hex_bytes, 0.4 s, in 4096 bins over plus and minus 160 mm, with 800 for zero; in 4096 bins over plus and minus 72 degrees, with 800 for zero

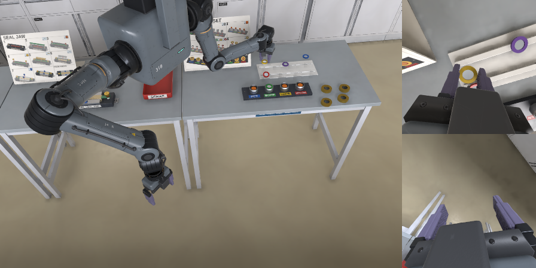R -218 1031 581, 0 100 0, -61 0 -79, 94. L 313 1190 1553, 8 98 17, 90 0 -44, 37. Base. Camera 1265, -5 77 64, 100 6 0

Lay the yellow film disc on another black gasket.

800800800800800800000542B4A77D800800800A8A800800800
